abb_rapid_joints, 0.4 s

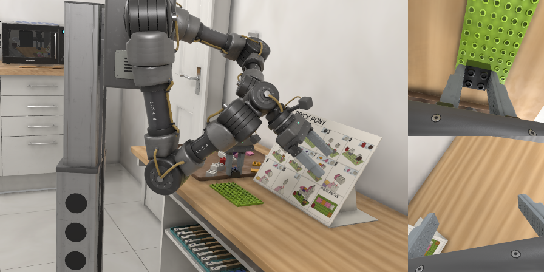R joints 6 -2 22 135 -42 -89 50, 502 -346 251, 75 -22 -63, -42 -89 -19, 110. L joints 76 14 -117 111 -66 -24 -62, 366 118 66, 0 0 -100, -92 -38 0, 30. Torso joints 846. Base. Camera 112 -1443 566, 9 97 -24, 99 -7 7
T_ROB_R: MoveAbsJ [5.9,-2.4,21.9,135.3,-42.4,-88.5,49.9], vmax, fine, tool0;
T_ROB_R: g_MoveTo 110.0;
T_ROB_L: MoveAbsJ [75.5,13.9,-117.1,111.4,-66.2,-23.8,-61.7], vmax, fine, tool0;
T_ROB_L: g_MoveTo 30.4;
Set_torso [846.0];
Set_base [0.0,0.0,0.0];

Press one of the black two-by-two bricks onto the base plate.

T_ROB_R: MoveAbsJ [5.9,-2.5,22.0,135.3,-42.1,-88.4,49.6], vmax, fine, tool0;
T_ROB_L: MoveAbsJ [74.0,13.6,-117.5,109.4,-65.0,-24.8,-63.5], vmax, fine, tool0;
T_ROB_L: g_MoveTo 0.3;
